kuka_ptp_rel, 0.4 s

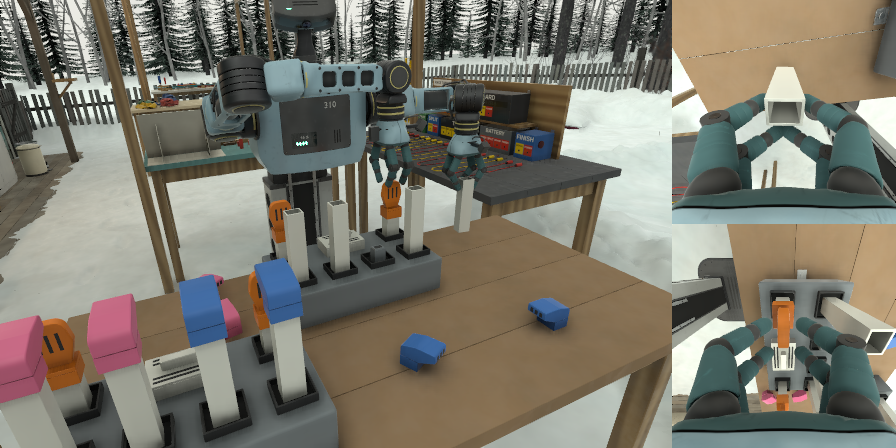R joints 110 2 -92 94 -71 87 -90, 355 91 231, 1 1 -100, 100 2 1, 23, tips 19 -20 131, 19 20 131, -19 20 131, -19 -20 131. L joints 108 98 -101 139 -87 96 -56, 313 336 165, 1 0 -100, -13 -99 0, 27, tips 19 22 130, 19 -21 131, -19 -6 127, -19 5 126. Torso joints 652. Base. Camera 1124 -362 505, -85 34 -40, 39 92 -4

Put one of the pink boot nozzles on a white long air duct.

R: PTP_REL {A1 2.24, A2 15.57, A3 0.48, A4 10.35, A5 2.09, A6 2.55, A7 10.12}
R: GRIP(50.6)
R: SET_thumb({thumb_x 0.0, thumb_y -15.0, thumb_z 0.0})
R: SET_index({index_x 0.0, index_y 13.5, index_z 0.2})
R: SET_middle({middle_x 0.0, middle_y 13.6, middle_z -0.1})
R: SET_ring({ring_x 0.0, ring_y -13.9, ring_z 0.0})
L: PTP_REL {A1 6.53, A2 -18.90, A3 10.28, A4 -3.99, A5 17.01, A6 6.08, A7 18.74}
L: GRIP(12.1)
L: SET_thumb({thumb_x 0.0, thumb_y -1.0, thumb_z -1.0})
L: SET_index({index_x 0.0, index_y 1.0, index_z -1.0})
L: SET_middle({middle_x 0.0, middle_y 1.0, middle_z -1.0})
L: SET_ring({ring_x 0.0, ring_y -0.9, ring_z -1.0})
